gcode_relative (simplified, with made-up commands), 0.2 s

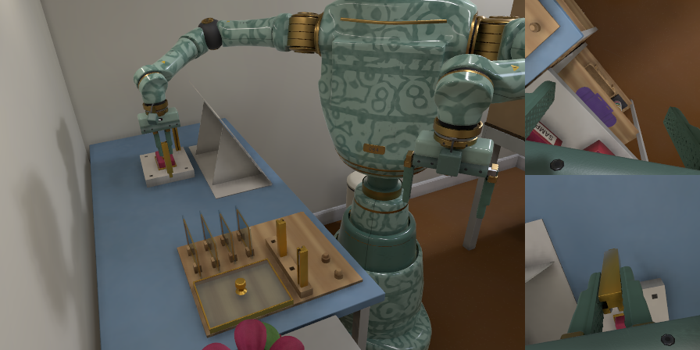R 358 -568 168, 0 2 -100, 75 -66 -2, 17. L 499 209 275, 0 0 -100, 0 100 0, 110. Base. Camera 1160 239 685, -75 -44 -49, -48 88 -6

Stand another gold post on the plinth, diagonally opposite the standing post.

T1 G91 G1 X-14.4 Y-44.8 Z-8.4 A0.0 B0.0 C0.0 S0.0
